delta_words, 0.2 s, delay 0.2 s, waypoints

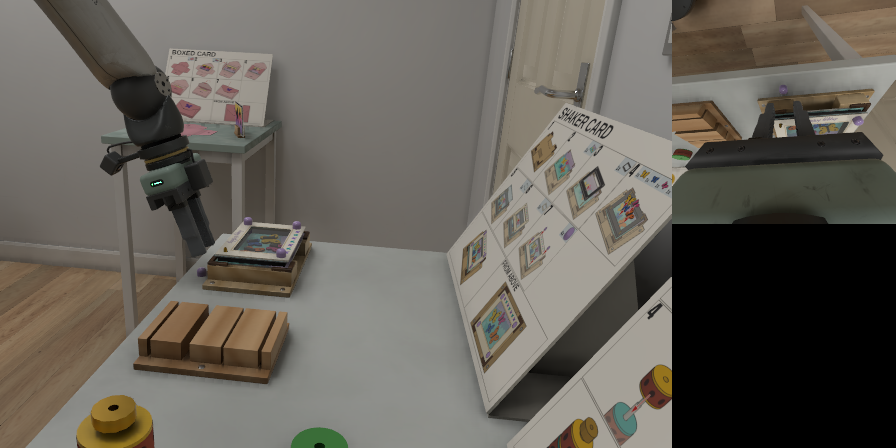R -180 291 748, 34 94 -4, 12 0 99, 27. Base. Camera 342, 2 32 95, 100 -5 0

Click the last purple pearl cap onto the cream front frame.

R left 2 down 32 close 3 B499500500
